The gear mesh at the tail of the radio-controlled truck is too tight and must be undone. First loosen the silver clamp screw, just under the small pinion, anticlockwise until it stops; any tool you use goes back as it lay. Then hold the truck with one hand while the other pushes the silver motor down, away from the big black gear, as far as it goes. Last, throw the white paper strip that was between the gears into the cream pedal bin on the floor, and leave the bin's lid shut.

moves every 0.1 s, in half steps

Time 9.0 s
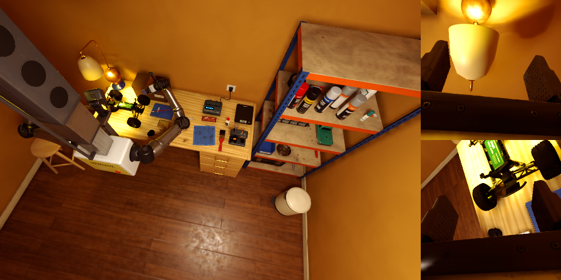C564 R387796506417555511538542582094e459818443 L242774493520571568406494533094e200797412

hold
R500498500 L500498500
R500490500e500490500 L500490500e500490500
R500480500e500480500 L500480500e500480500
R500470500e500470500 L500470500e500472500
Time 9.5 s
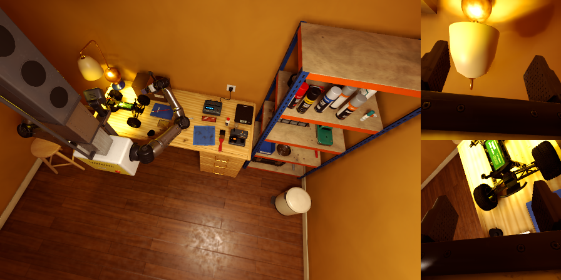C564 R387794506417555511538542582094e459816443 L242772493520571568406494533094e200794411

R500464500e500464500 L500464500e500464500
R500454500e500456500 L500454500e500454500
R500446500e499448503 L500446500e499444498
R501444502e499448503 L500444500e499442498
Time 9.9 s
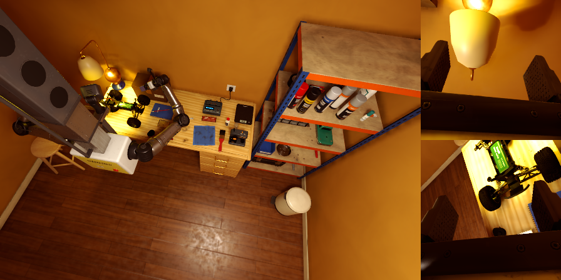C564 R387785506417555511538542582094e459808443 L242762493520570568406494533094e200785411

R500450500e501452502 L500452500e500450500
R500462500e500462500 L500462500e500462500
R500464500e500464500 L500464500e500464500
R500466500e499464498 L500466500e500466500
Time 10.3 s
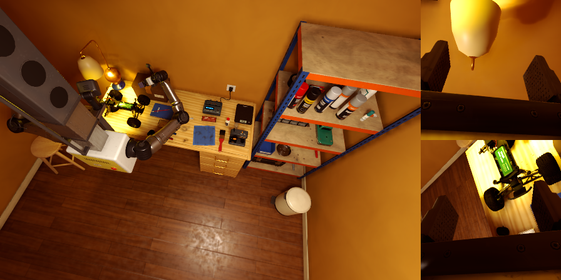C564 R387776506417555511538542582094e459799444 L242754493520571568406494533094e200776411

R500458500e500458500 L500456500e500458500
R500458500e500458500 L500456500e500456500
R500458500e500458500 L500456500e500458500
R500460500e500458500 L500462500e500462500
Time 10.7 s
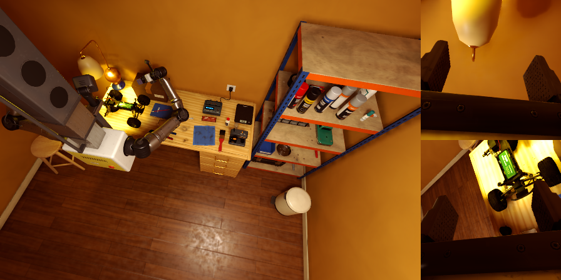C564 R387767506417555511538542582094e459790444 L242745493520571568406494533094e200767411

R500456500e500456500 L500458500e500458500
R500458500e500456500 L500458500e500458500
R500456500e500456500 L500454500e500454500
R500458500e500458500 L500458500e500458500
